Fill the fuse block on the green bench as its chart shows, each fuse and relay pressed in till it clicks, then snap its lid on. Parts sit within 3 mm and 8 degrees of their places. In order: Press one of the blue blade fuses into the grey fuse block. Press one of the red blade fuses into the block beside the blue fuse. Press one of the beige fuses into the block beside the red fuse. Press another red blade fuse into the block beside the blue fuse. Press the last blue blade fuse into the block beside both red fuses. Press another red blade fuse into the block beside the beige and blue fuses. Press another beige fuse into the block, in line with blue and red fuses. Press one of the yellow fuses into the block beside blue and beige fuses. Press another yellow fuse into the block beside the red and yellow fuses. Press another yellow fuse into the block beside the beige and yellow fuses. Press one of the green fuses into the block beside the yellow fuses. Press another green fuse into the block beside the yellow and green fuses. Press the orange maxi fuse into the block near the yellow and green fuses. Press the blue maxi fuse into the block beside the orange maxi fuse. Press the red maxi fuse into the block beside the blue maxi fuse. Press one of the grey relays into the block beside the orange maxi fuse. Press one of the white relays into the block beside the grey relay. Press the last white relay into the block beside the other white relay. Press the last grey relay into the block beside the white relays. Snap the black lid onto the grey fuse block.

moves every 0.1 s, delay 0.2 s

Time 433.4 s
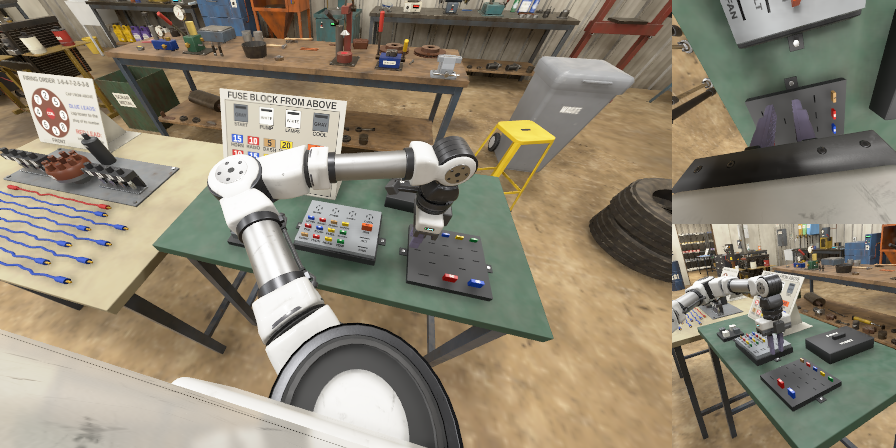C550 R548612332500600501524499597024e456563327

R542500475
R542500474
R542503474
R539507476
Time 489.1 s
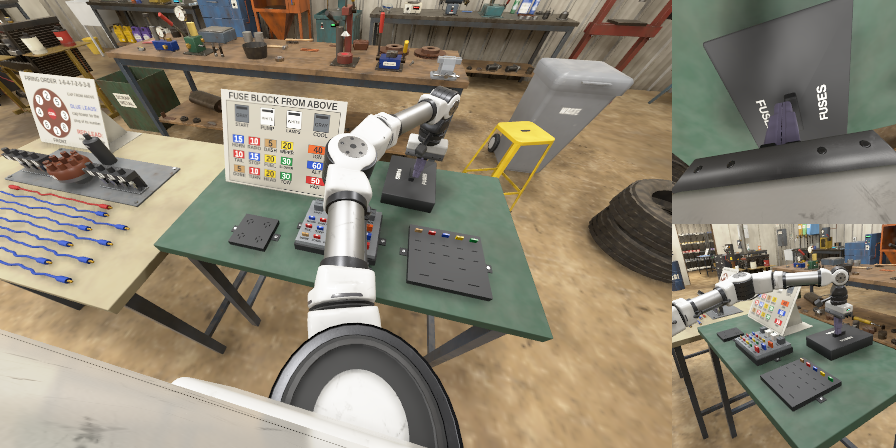C550 R564617404499600501405498532000e502560339

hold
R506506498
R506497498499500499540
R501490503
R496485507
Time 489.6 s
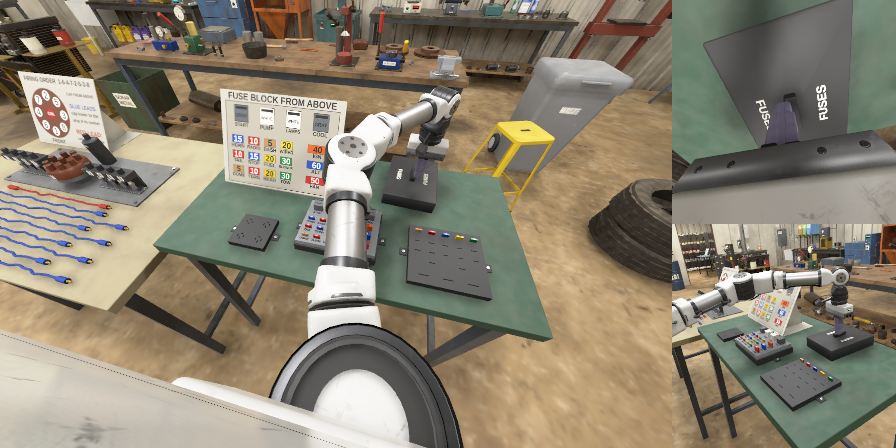C550 R565617403499600500405499532000e502560339

R493490511500499499500
R492497514500498499500
R495501510
R498500504
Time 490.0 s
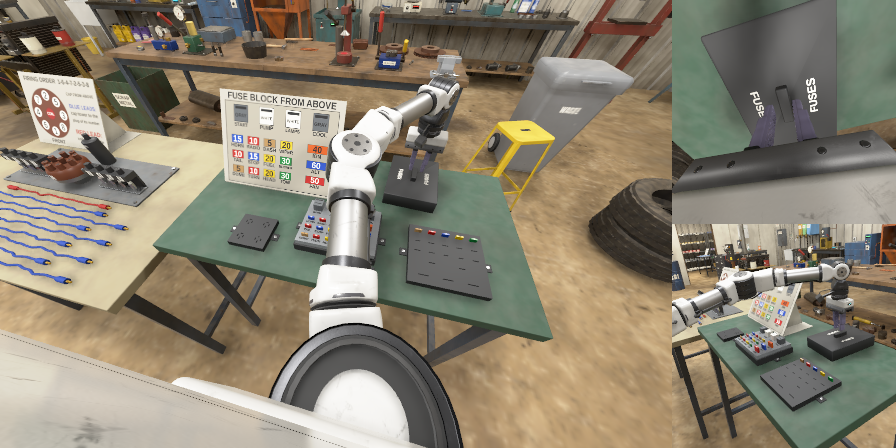C550 R563613407500600500405500531032e504558338

hold
hold
hold
hold
R503506499
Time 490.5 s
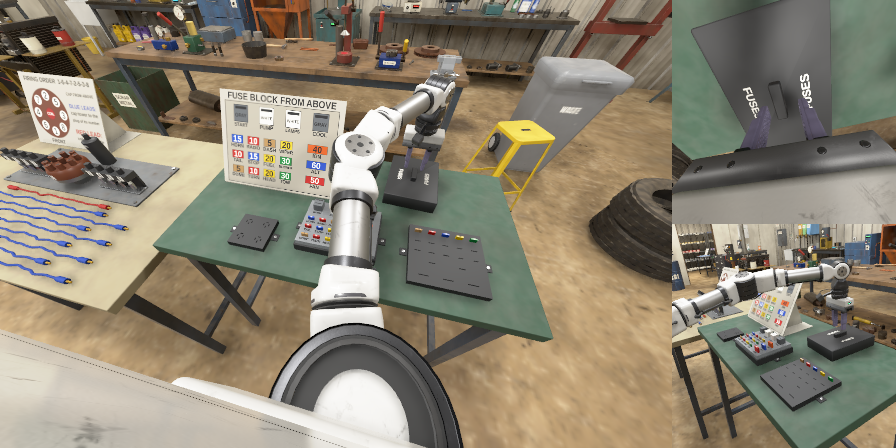C550 R562613409500600500405500530040e505559338

R506513498500500501500
R505517498
R502516499
R500513500
R500508500
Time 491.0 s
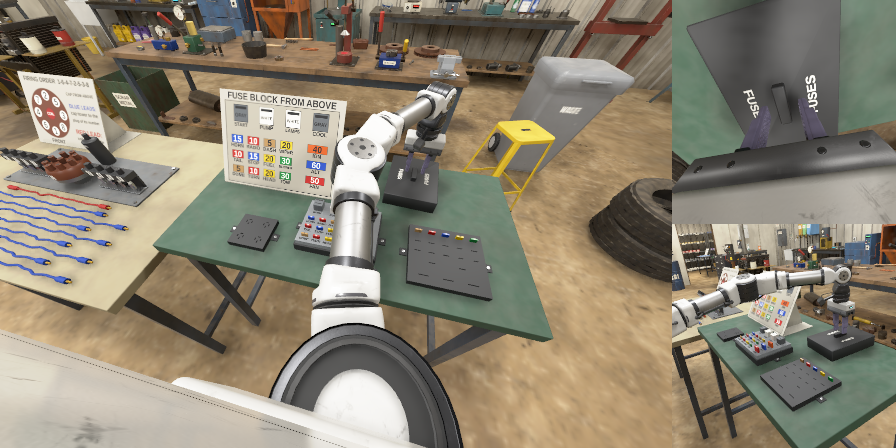C550 R563618408499600500405499530040e506561338

R500504500
hold
hold
R500499500500501500460
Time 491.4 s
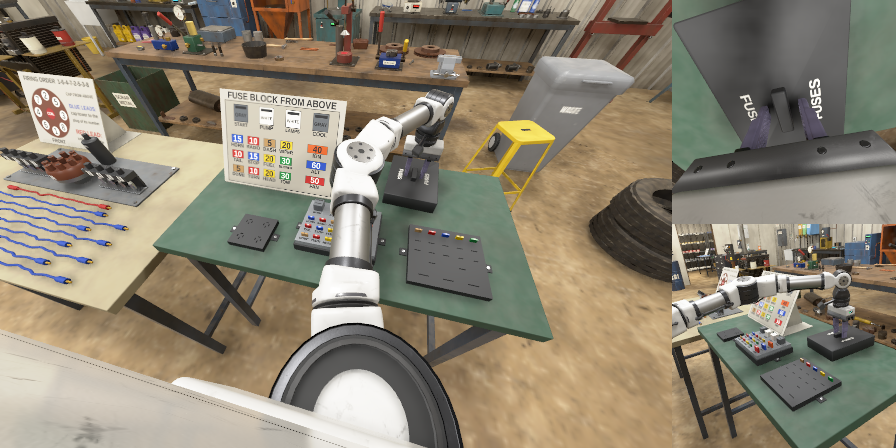C550 R564621408499600500405499530040e506563339

hold
hold
hold
hold
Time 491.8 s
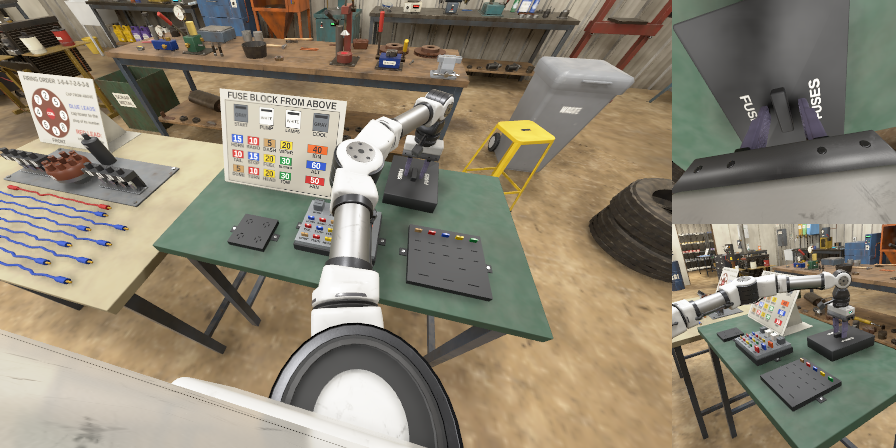C550 R564621408499600500405499531040e506562339

hold
hold
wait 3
R500493500
R500484500
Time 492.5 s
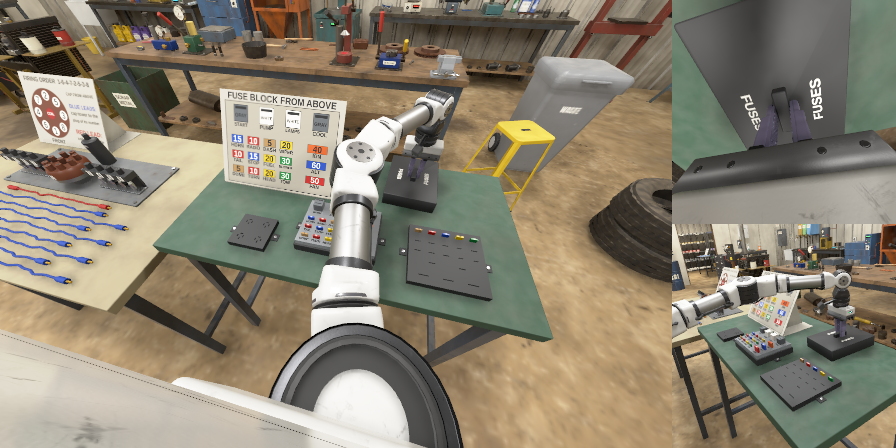C550 R564621408499600500405499531018e506562339

R500475500
R499471499
R495468495500505500500
R490468491500511500500
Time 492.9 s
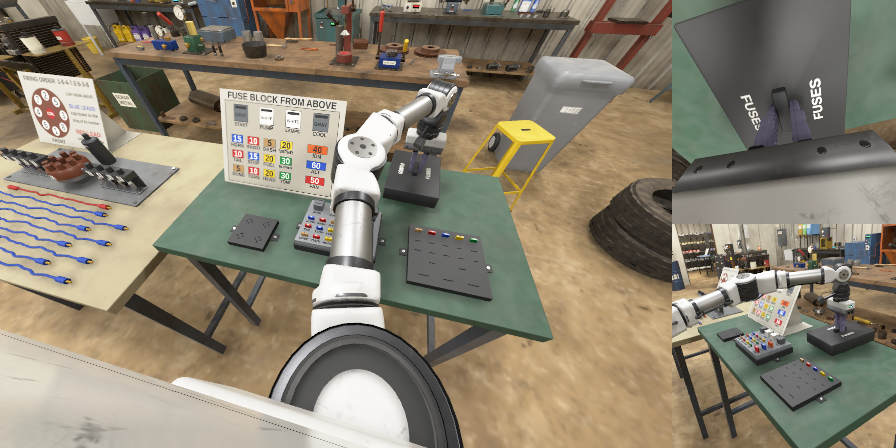C550 R563614408499600500405499531018e506560338

R483473486500515500500
R478480482499517500500
R474488479499518500500
R472495477500519500500
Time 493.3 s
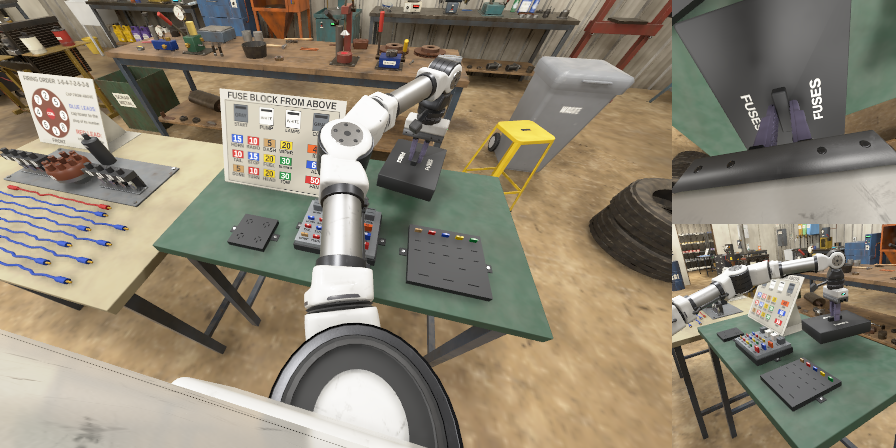C550 R557601403499600500413499550018e496551337

R472498476500519500500
R472499476499518500500
R472500476499518500500e461502489
R472500476499518500500
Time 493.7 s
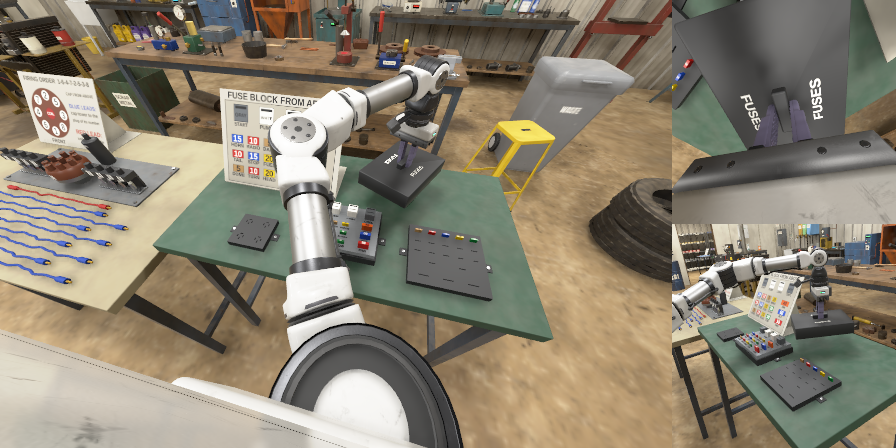C550 R546599394500600501428499570018e482549334

R472500476499518500500
R472499476500519500500
R472500476500519500500
R472500476499518500500
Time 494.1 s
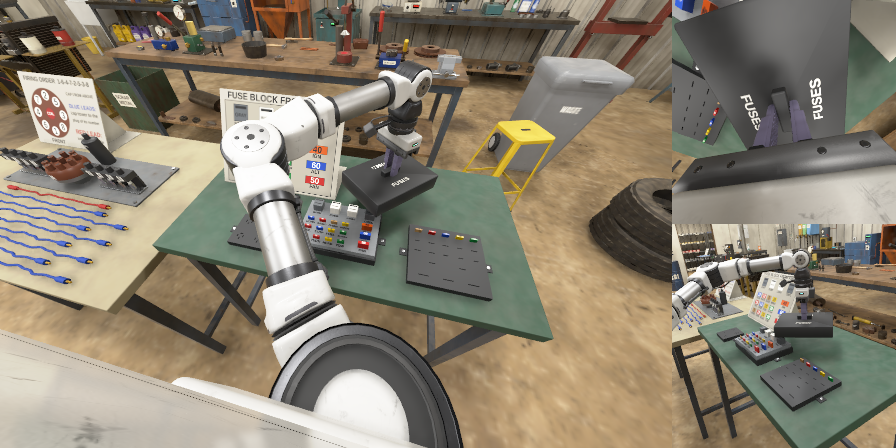C550 R533599382500600501453499588018e462549327

R472500477499518500500
R472499477500518500500
R472500476500518500500
R472500476499519500500
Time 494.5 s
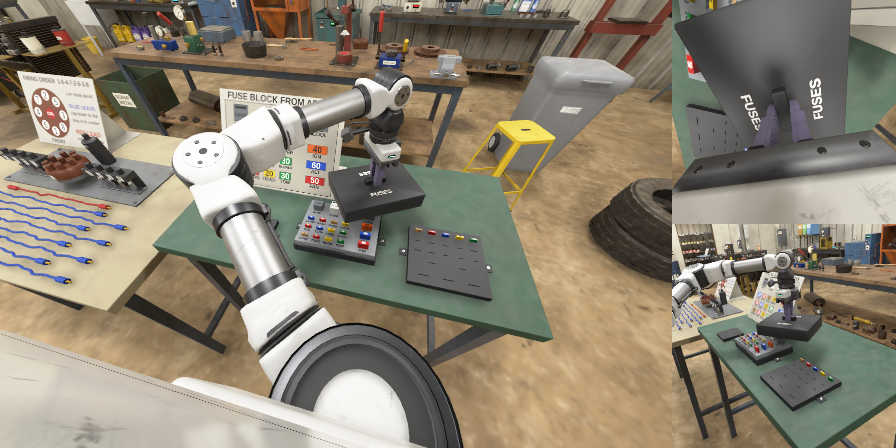C550 R522599374500600501476499597018e451550321

R472500476499519500500
R472500477499518500500
R472502477500518500500
R474505478500517500500
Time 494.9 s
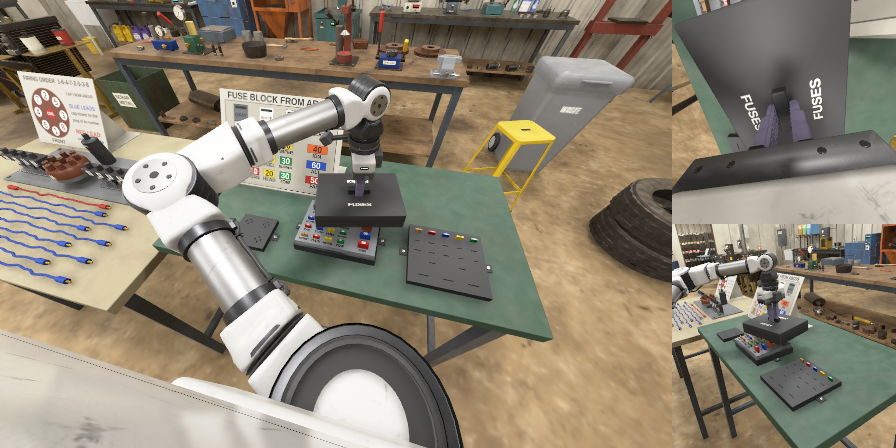C550 R508599362500600501507499600018e436553309

R480510483500511500500
R487514489499504500500
R494517495
R498517498500500500500
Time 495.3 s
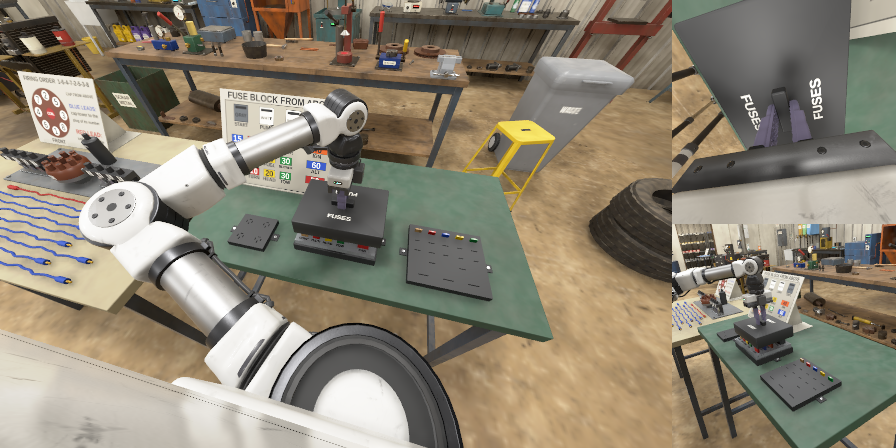C550 R500604355501600501524499597018e428557301

R500511500
hold
hold
hold
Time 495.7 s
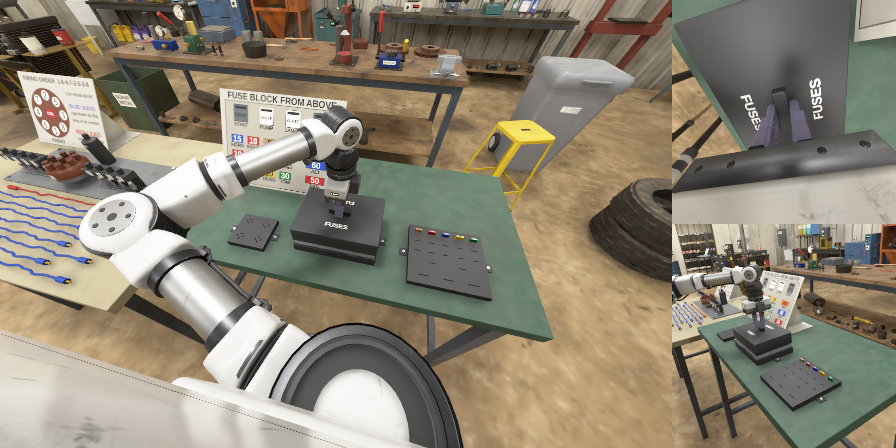C550 R499609354501600501524499597018e427560300

hold
R500501499
R501504499499500500500
R501506499
R500507500
R500509500
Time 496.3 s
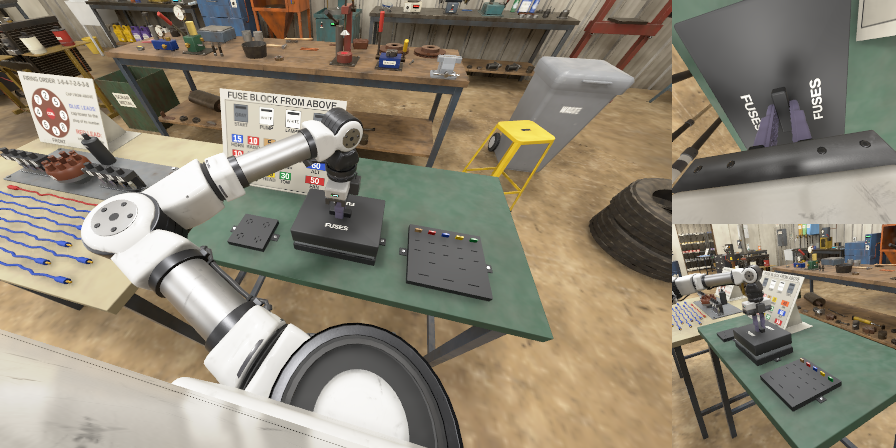C550 R500610354501600500524500597018e427561301

R500511500
R500513500
R500515499
R500516500
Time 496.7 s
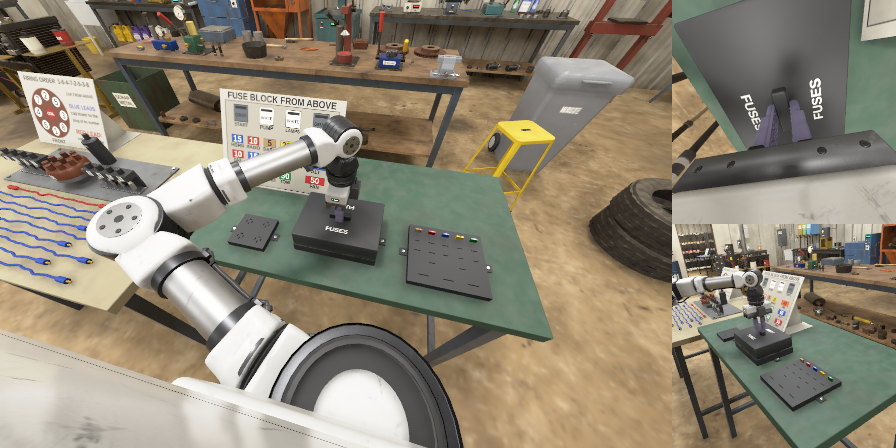C550 R499613354500600500524500597018e427562301

R500514499
R500507499
R500499499
R500497499
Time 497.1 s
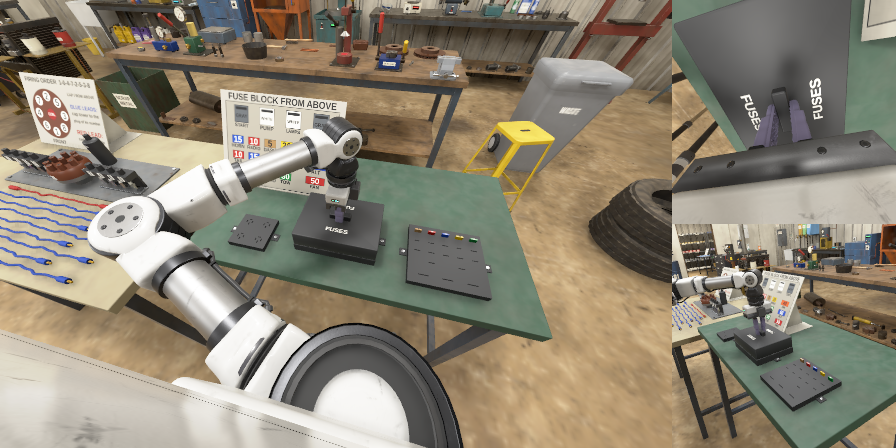C550 R499614355501600500524499597018e427562301

hold
hold
R500498499
R500499499499500500533
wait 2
